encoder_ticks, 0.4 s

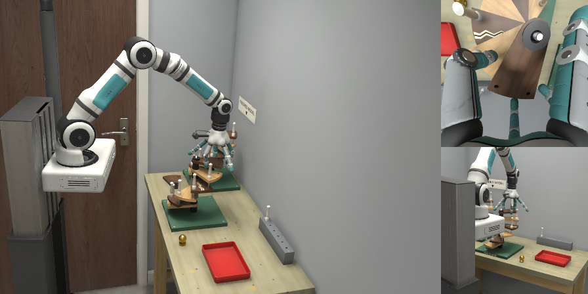R joints -22 34 94 1 55 -27, 577 220 248, -5 0 -100, 66 75 -4, 98, tips 0 -57 147, 109 -35 132, 34 47 147, -34 46 147, -112 -37 130. Torso joints 799. Base. Camera 409 -1472 1017, 10 92 -38, 99 -8 7
1792,2435,3117,2062,2673,1740,98,0,-57,147,109,-35,132,34,47,147,-34,46,147,-112,-37,130,799,0,0,2048

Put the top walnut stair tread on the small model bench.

1792,2435,3117,2062,2673,1740,84,0,-49,147,113,-37,129,29,40,147,-29,40,147,-112,-37,130,799,0,0,2048
